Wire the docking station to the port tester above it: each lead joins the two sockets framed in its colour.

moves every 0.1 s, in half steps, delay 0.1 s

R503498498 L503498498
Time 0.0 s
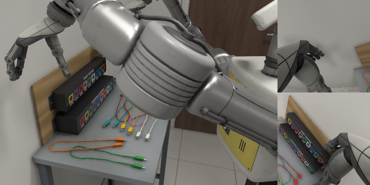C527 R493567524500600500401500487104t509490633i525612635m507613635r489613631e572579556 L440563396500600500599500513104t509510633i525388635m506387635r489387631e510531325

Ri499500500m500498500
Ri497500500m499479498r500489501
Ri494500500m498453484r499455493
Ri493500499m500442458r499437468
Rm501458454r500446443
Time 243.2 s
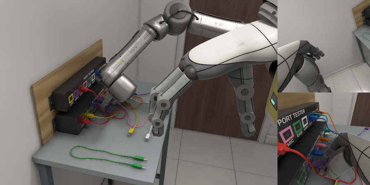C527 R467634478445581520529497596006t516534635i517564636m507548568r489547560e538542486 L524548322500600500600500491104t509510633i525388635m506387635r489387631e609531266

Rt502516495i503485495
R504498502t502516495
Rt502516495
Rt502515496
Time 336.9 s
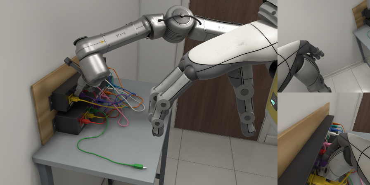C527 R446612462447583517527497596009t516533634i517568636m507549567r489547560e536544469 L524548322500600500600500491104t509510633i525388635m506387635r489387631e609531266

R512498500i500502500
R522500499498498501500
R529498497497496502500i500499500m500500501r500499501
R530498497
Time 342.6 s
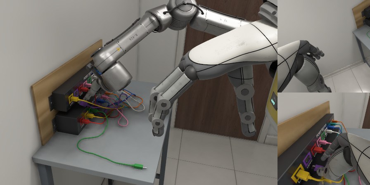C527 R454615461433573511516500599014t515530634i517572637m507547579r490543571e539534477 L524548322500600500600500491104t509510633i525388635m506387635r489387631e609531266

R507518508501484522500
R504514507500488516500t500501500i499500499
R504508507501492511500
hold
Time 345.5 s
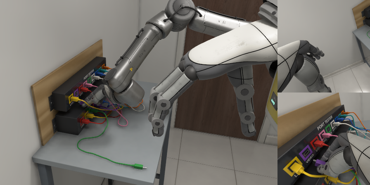C527 R452623463418558497496500600001t516537635i517561636m507547580r490543572e538537479 L524548322500600500600500491104t509510633i525388635m506387635r489387631e609531266

Rt504532487i506469486m500500496r500500497
R504496502t504531487i506469485m500500497r500500497
R507492500t504531487m500500497r500500497
R514484501t504531487m500500497r500500497
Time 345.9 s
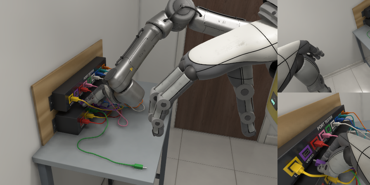C527 R452623463418558497496500600000t517538635i517560636m507547576r490543567e538537479 L524548322500600500600500491104t509510633i525388635m506387635r489387631e609531266

R524476498t504531487m500500497r500500497
R529474498t504531487m500500497r500501497
R526476497t504531487m500500497r500501497
R518484499t504531487m500500497r500501497
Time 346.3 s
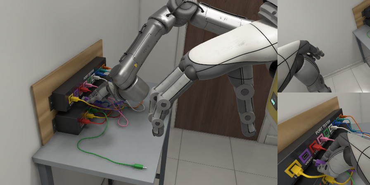C527 R456619462418557497496500600000t516538635i517560636m507548572r490544563e540533480 L524548322500600500600500491104t509510633i525388635m506387635r489387631e609531266

Rt504531487m500500497
Rt504531487m500501497r500501499
Rt504531487r499502499
R503498501t504531487
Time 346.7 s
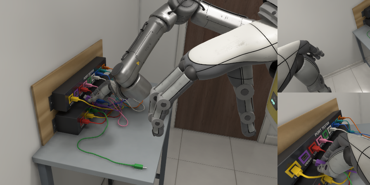C527 R457618462418558497496500600000t516538635i517560636m507548568r489545561e540531480 L524548322500600500600500491104t509510633i525388635m506387635r489387631e609531266

R507496500t504531487
R511496499499498498500t504531487
R520494498500496496500t504531487
R531490494499494491500t504531487
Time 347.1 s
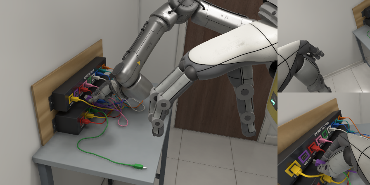C527 R459617461419558496495500600000t516538635i517560636m507549568r489547560e541530481 L524548322500600500600500491104t509510633i525388635m506387635r489387631e609531266

R543488491500492488500t504531487e512472505
R550490487501490486500t504531487
R552494482503484482500t504531487
R550502478502480480500t504531487
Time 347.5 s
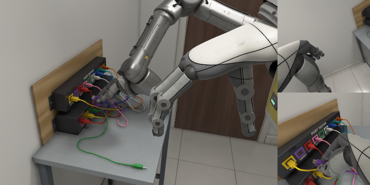C527 R468616458425565492489500599000t516538635i517560636m507549568r489547560e543524482 L524548322500600500600500491104t509510633i525388635m506387635r489387631e609531266

R548508475504476479500t504531487
R545516474504474479500t504531487
R542522473507472480500t504531487
R538528474507470480500t504531487
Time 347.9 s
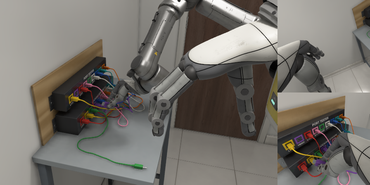C527 R477619453437576482472500596000t516538635i517560636m507549568r489547560e546520485 L524548322500600500600500491104t509510633i525388635m506387635r489387631e609531266

R531534473509470479500t504531487
R525542474509470479500t504531487
R523546475510472481500t504531487e490516487
R521548476510472481500t504531487e488518484
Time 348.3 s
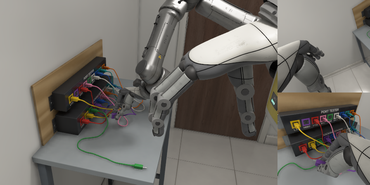C527 R484627446454585476452499588000t516538635i517560636m507549568r489547560e545520485 L524548322500600500600500491104t509510633i525388635m506387635r489387631e609531266

R516544479509476483500t504531487
R512540484506480487500t504531487
R506534490504486491500t504531487
R501528495503490494500t504531487
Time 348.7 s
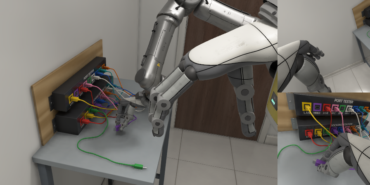C527 R487637442467591475439500579000t516538635i517560636m507549568r489547560e543524482 L524548322500600500600500491104t509510633i525388635m506387635r489387631e609531266

R499524498502492496500t504531487
R498520501502494499500t504531487
R498514501502496499500t504531487
R501508502t504531487
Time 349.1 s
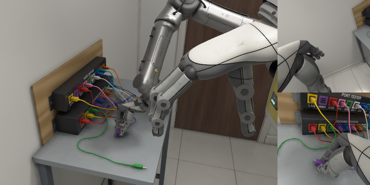C527 R486642441471592475435500576000t516538635i517560636m507549568r489547560e541528481 L524548322500600500600500491104t509510633i525388635m506387635r489387631e609531266

R501504502t502516495i503484494
Rt500499500i500499500
Ri500501500
hold
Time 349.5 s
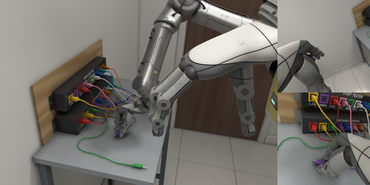C527 R486643441471593475434500575002t516537635i517561637m507549568r489547560e541529481 L524548322500600500600500491104t509510633i525388635m506387635r489387631e609531266

Rt500500499i500500499
Rt500499500i500501500
Rt499496499i499505499m500500501
Rt499493500i499509499m500500502r500498505
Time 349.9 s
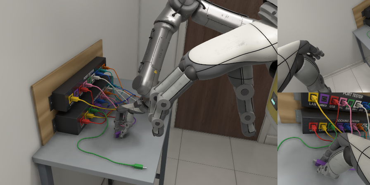C527 R486643441471593475434500575004t516535635i517563636m507549568r489547560e541529481 L524548322500600500600500491104t509510633i525388635m506387635r489387631e609531266

Rt499492499i499510499m500499507r501497507
Rt499493500i500509500m500499505r501497507
Ri500505500m500499507r500499506
Rt500499500m500499506r500500504
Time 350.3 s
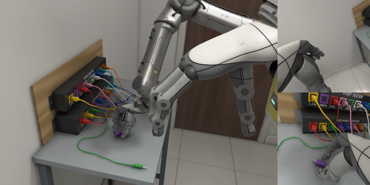C527 R486643441471593475434500575018t515527634i517574635m507548574r489543567e541529481 L524548322500600500600500491104t509510633i525388635m506387635r489387631e609531266

hold
hold
R504496502498500504500m500501502r500500501
R505492504493500508500
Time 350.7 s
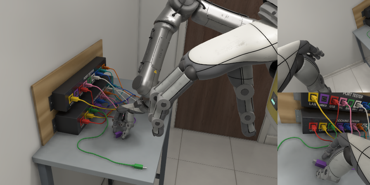C527 R486643441471592475434500575018t515527634i517575635m507546579r489543571e541529481 L524548322500600500600500491104t509510633i525388635m506387635r489387631e609531266

R505490504489500513500
R505490504487500514500
R505492501488500511500
hold
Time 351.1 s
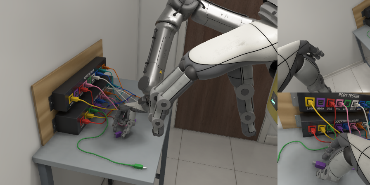C527 R486641442464588468434500575019t515527634i517575635m507547580r489543571e541529484 L524548322500600500600500491104t509510633i525388635m506387635r489387631e609531266

hold
Re499498491
hold
hold
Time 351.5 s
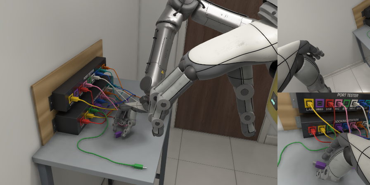C527 R486641441462586467434500575019t515527634i517575635m507547580r489543571e541529485 L524548322500600500600500491104t509510633i525388635m506387635r489387631e609531266

R502498503
hold
hold
R502498503
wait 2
R501500502
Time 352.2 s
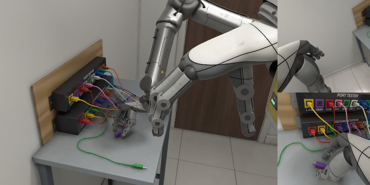C527 R486641442462587467434500575019t515527634i517575635m507547580r489543571e542529484 L524548322500600500600500491104t509510633i525388635m506387635r489387631e609531266

hold
hold
R504498500499498503500
R508498498
R512498493499496503500
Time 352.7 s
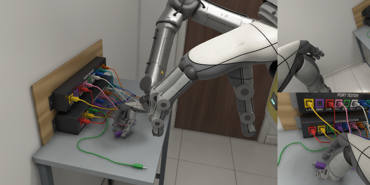C527 R486641441462586467434500575019t515527634i517575635m507547580r489543571e541529484 L524548322500600500600500491104t509510633i525388635m506387635r489387631e609531266

R513498490498496501500
R515498489498496504500
R515498489498496504500
R514500492
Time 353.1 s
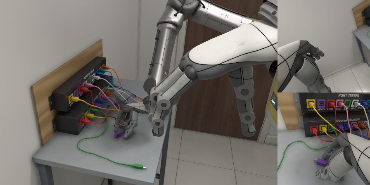C527 R488641439462585465432500573019t515527634i517575635m507547580r489543571e541529484 L524548322500600500600500491104t509510633i525388635m506387635r489387631e609531266

R509498495498496501500
hold
R502494503497500502500
R502492508496500505500
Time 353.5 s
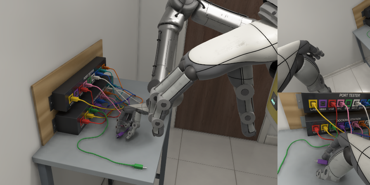C527 R490641438462585463430500572019t515527634i517575635m507547580r489543571e541529484 L524548322500600500600500491104t509510633i525388635m506387635r489387631e609531266

R503490510496500505500
R502490508496500505500
R501492506
hold
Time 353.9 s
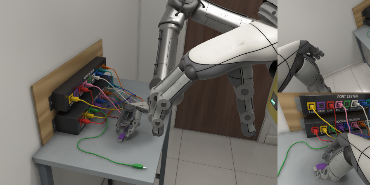C527 R490639439459582461430500572019t515527634i517575635m507547580r489543571e542529487 L524548322500600500600500491104t509510633i525388635m506387635r489387631e609531266

hold
hold
R502496503498494501500t500501500
R504496507498486501500t501508499i501493499m500500499r500500499
R504494511500474500500t500501500i499499500m500499500r500500501
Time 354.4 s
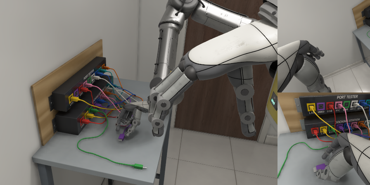C527 R490639439459582460429500571018t515527634i517575635m507547580r489543571e542529488 L524548322500600500600500491104t509510633i525388635m506387635r489387631e609531266

R506494515500466500500t500505499i500495499m500500499r500500499
R506492515498462501500t499497500i499502500m499500500r500500501e518500568
R506492515498460501500e522516587
R504492516500460500500m500500501e526524594
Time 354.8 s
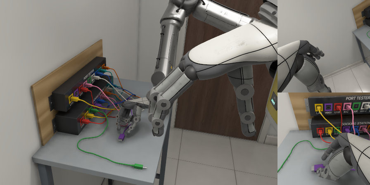C527 R491638441469582452416500554012t515531634i517571635m507547580r489543571e545527497 L524548322500600500600500491104t509510633i525388635m506387635r489387631e609531266

R503494514500462500500e527526588
R501498509498466501500r500500499e522528566
R497504502498474501500e511526540
R492512493498484501500e500536523
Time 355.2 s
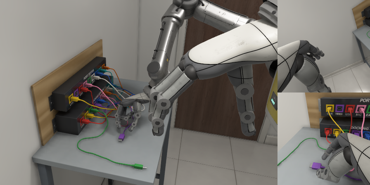C527 R492637443483582445404500529016t515528634i516573635m507547581r489543572e550532514 L524548322500600500600500491104t509510633i525388635m506387635r489387631e609531266

R489518488e493546516
R491522489e491544508
R495520491e492540507
R499514494e495532507
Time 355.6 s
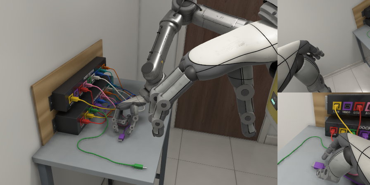C527 R490641441487582444403500523016t515528634i516573635m507547581r489543571e550539518 L524548322500600500600500491104t509510633i525388635m506387635r489387631e609531266

R501510497e497526506
hold
hold
hold
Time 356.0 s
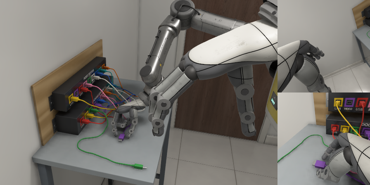C527 R489643440487582444403500523016t515528634i516573635m507547581r489543571e549544519 L524548322500600500600500491104t509510633i525388635m506387635r489387631e609531266

Rt500502501i500498501
Rt501504501i500497501
Ri500496500
Rt501506500i500493500
Rt501506500i500493500
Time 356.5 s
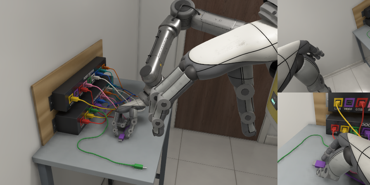C527 R489643440487581444403500523012t515531635i516571636m507547581r489543571e549544519 L524548322500600500600500491104t509510633i525388635m506387635r489387631e609531266

Rt501506500i501494500
Rt500502499i500497499
Rt501512496i502488496m500500498r500500499
Rt502521492i504478491m500500496r500500497
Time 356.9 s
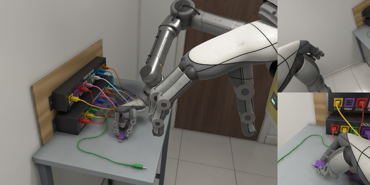C527 R489643440487581444403500523006t516534635i517566636m507547581r489543571e549544519 L524548322500600500600500491104t509510633i525388635m506387635r489387631e609531266

Rt502518494i503483494r500500497
R504496502t501513496i502487495m500500497r500500497
R505490504t501512497m500500497r500500497
R505480509t501513496m500500497r500500497
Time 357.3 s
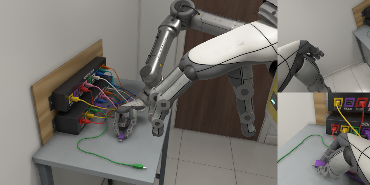C527 R489643440486582444403500523005t516535634i517565636m507547577r489543568e549544519 L524548322500600500600500491104t509510633i525388635m506387635r489387631e609531266

R504470516t501513496i502487496m500500497r500500497
R505466518t501514496m500500497r500501497
R507470517t501513496m500500497r500501497
R504480511
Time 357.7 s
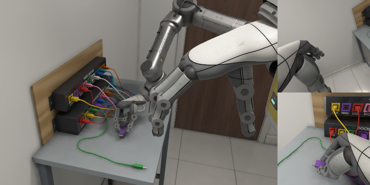C527 R490638442486581444403499523005t516535634i517565635m507548573r489544564e552540521 L524548322500600500600500491104t509510633i525388635m506387635r489387631e609531266

Rt501513496m500500497r500501498
R501496502
hold
Rt501513496m500501498r500502499
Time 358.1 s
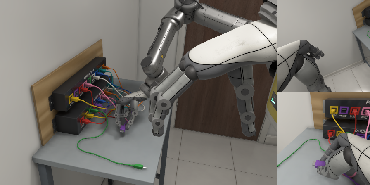C527 R490636444486581444403499523005t516535634i517565635m507548570r489545561e553537522 L524548322500600500600500491104t509510633i525388635m506387635r489387631e609531266

hold
hold
R503500501
hold
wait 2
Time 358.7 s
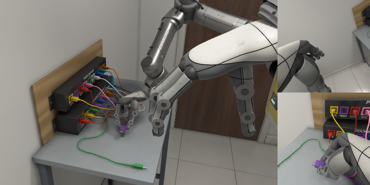C527 R490636443486581444403499523006t516535634i517565635m507549568r489547560e553538522 L524548322500600500600500491104t509510633i525388635m506387635r489387631e609531266

R507494500500504500500
R512488500500508500500
R521480500500516500500
R531474498500522500500e501488495
R539466496500530500500t502514495i502486495e498484485
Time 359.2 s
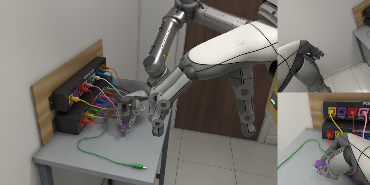C527 R492634443483581445404500528006t516535634i517565635m507549568r489547560e553537523 L524548322500600500600500491104t509510633i525388635m506387635r489387631e609531266

R540460493500534500500t502517494i503483494
R533460497500536500500t502520493i503480492
R522460501501538502500t503523492i504478491
R503464505502538499500t503525491i504475490
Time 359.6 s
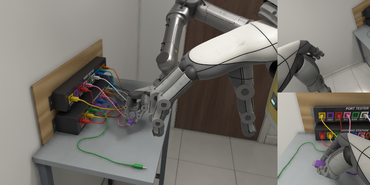C527 R499626442471581450413499550005t516535634i517565635m507549568r489547560e553533520 L524548322500600500600500491104t509510633i525388635m506387635r489387631e609531266

R484464509502538499500t503528489i505473488
R471466514500538500500t503527489i501472487
R463466516500538500500t504527489
R460468518500538500500t504527489i502473488
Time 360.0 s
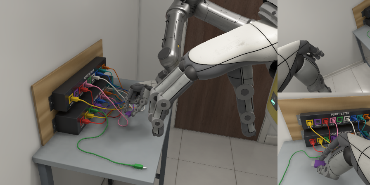C527 R496619445458582460430499571005t516536634i520564636m507549568r489547560e551530514 L524548322500600500600500491104t509510633i525388635m506387635r489387631e609531266

R459470517500536500500
R457472518501536502500t504525491i503476490e484494461
R457474518503538501500t504522492i503479491
R455474519502538499500t503513496i501487495
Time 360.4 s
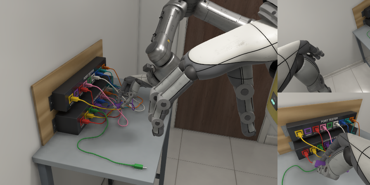C527 R486613448449582472451499587005t516536634i518565636m507549568r489547560e549528508 L524548322500600500600500491104t509510633i525388635m506387635r489387631e609531266

R455476519500538500500t503512497i501487496
R455478519501536502500t503515496i502484495
R455480519501536502500t503513496i502486496
R453480518500536500500t503513496i502487496
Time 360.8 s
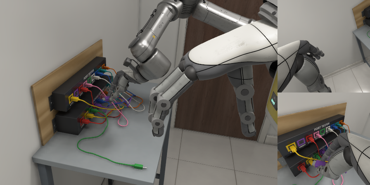C527 R476609453444582487476499597005t516535634i517565636m507549568r489547560e545529500 L524548322500600500600500491104t509510633i525388635m506387635r489387631e609531266

R453484518500538500500t503513496
R454490517501538502500t504515495i503484494
R454498517501536502500t503518494i503481493
R458508515501534502500t504521493i504478492
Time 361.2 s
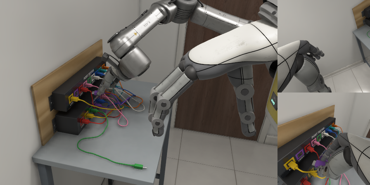C527 R466606457443582503502498600005t516535634i517565636m507549568r489547560e542532491 L524548322500600500600500491104t509510633i525388635m506387635r489387631e609531266

R463516512499530503500t504524491i504476490
R468518509499524503500t505527490i505474489
R472518507500518500500t505528489i505473488
R476512507
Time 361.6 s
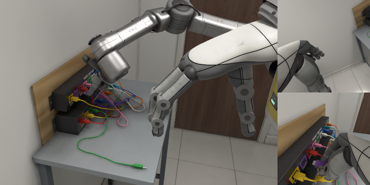C527 R458609459445582515524499597005t516536634i517565636m507549568r489547560e538540482 L524548322500600500600500491104t509510633i525388635m506387635r489387631e609531266

R481506506
R488500507499500503500t504524491i503476490
R494498506t503516495i501483494
R498498504t503512497i502487496
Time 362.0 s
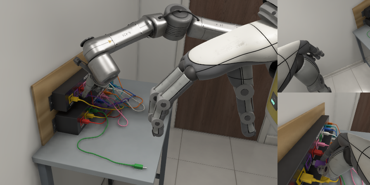C527 R453611460446582517528498596005t516536634i517565636m507549568r489547560e536544477 L524548322500600500600500491104t509510633i525388635m506387635r489387631e609531266

Rt503512496
Rt503513496
Rt503513496
hold
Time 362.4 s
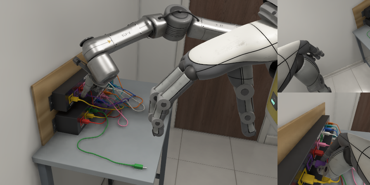C527 R452611461446582517528499596005t516535634i517565636m507549568r489547560e536545477 L524548322500600500600500491104t509510633i525388635m506387635r489387631e609531266

R499498503502498499500
R495500503503498498500
R492500502
R490498503
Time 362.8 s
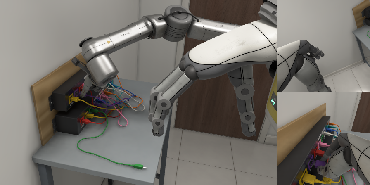C527 R451611461446582518527497596005t516535634i517565636m507549568r489547560e536545476 L524548322500600500600500491104t509510633i525388635m506387635r489387631e609531266

R492498507495500503500
R497498506492500502500
R496498505500500500500t503514496i502485495
R495500503512500498500t504517495i503482494
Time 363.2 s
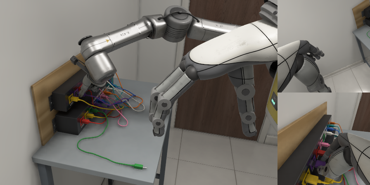C527 R450611461446582516527500596005t516535634i517565636m507549568r489547560e536546477 L524548322500600500600500491104t509510633i525388635m506387635r489387631e609531266

R496500500512500498500t504520493i504480492
Rt504522492i504477491
Rt504524491i504474489
Rt504526489i505471487
